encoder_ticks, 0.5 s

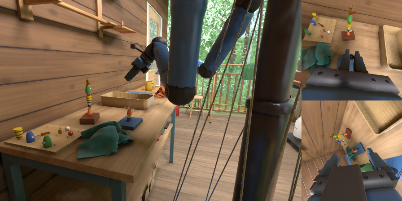R joints 9 24 99 55 -108 21, 581 -122 307, 17 77 -62, 0 -63 -78, 94. L joints -28 -4 132 -38 -98 -138, 467 162 261, 61 36 -71, 50 -87 0, 17. Torso joints 801. Base. Camera -250 645 348, 73 -65 -24, -66 -75 2
2156,2325,3178,2679,822,2289,94,1728,2002,3554,1621,929,481,17,801,0,0,2048

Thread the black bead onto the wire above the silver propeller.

2156,2326,3177,2679,822,2289,94,1728,1963,3496,1626,1006,540,9,801,0,0,2048
